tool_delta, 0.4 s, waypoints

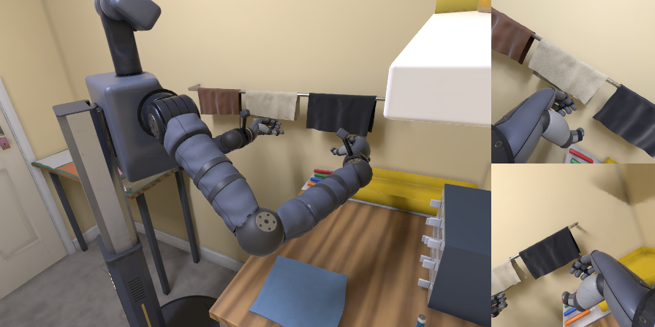R 273 383 858, -32 31 90, 89 -25 39, 38, tips 15 20 124, 21 73 125, 4 74 125, -12 74 122, -28 76 109. L 98 387 1078, 94 28 18, 12 22 -97, 38, tips 15 -21 124, 21 -73 125, 4 -74 125, -12 -74 122, -28 -76 109. Base. Camera 768, -4 44 90, 100 8 0

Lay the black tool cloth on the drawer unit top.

R453623537497504504498t500501500i500499500m500499500r500498500l500499500 L489499575501510492499t500499500i500500500m500502500r500501500l500502500 B500500500
